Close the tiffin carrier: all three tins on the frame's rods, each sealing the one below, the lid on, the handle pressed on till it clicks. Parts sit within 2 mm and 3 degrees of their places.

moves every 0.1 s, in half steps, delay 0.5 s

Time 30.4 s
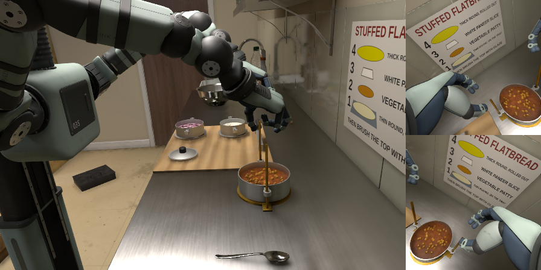C520 R523550397502592539600501492034t513516604i520562605m506563605r492534555e429481365 L526549445497593464400499507034t512484604i520437606m506437605r492466555e450494520

B458535546
B465530539
B474523530
B483514518
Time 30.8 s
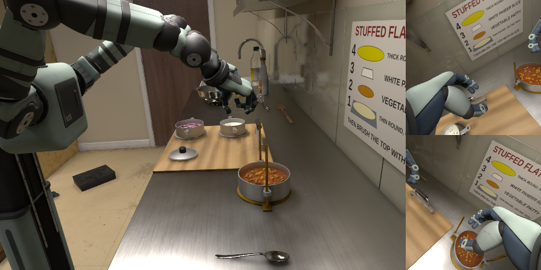C520 R509548437498593537600500506034t513516604i520562605m506563605r492534555e422481392 L506548486503593463400500493034t512484604i520437606m506437605r492466555e421494547

R504502493
L503502490
hold
hold
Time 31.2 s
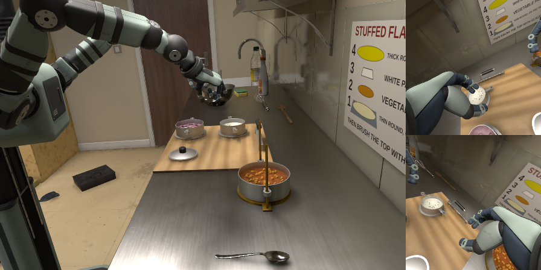C520 R493548470493593537598500519034t513516604i520562605m506563605r492534555e414482412 L484548517508593463402500481034t512484604i520437606m506437605r492466555e395494566

hold
hold
hold
hold
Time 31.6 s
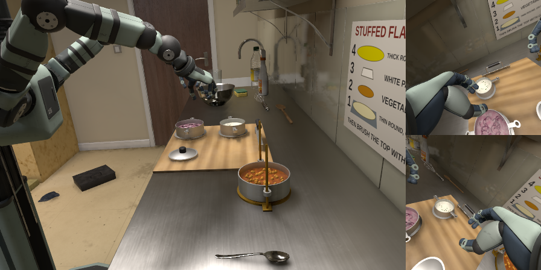C520 R491549474492593537598500521034t513516604i520562605m506563605r492534555e413482414 L481549521508593464402500479034t512484604i520437606m506437605r492466555e392494567

hold
hold
R486508519500506500500 L495510517500506500500
R470518541500512500500 L491522535500510500500
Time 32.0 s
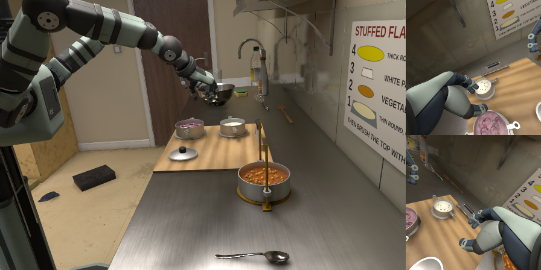C520 R491548474492593537598500521034t513516604i520562605m506563605r492534555e413481414 L480548522508593464402500479034t512484604i520437606m506437605r492466555e392494568

R459528565500516500500 L486538557500516500500
R454536580498520499500 L487548569498522499500
R450544587498524499500 L489554576498524499500
R448546586500524500500 L489554574500522500500
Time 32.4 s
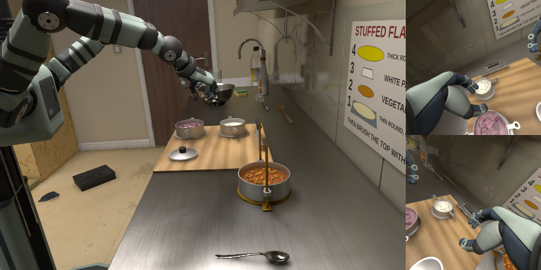C520 R491549474492593537598500520034t513516604i520562605m506563605r492534555e413481415 L480549521508593464402500479034t512484604i520437606m506437605r492466555e392494569

R450552579500522500500 L488558565500522500500
R456558566501520498500 L489562555500520500500
R469570547501514498500 L493566542500514500500
R478576529500508500500 L495564528500508500500
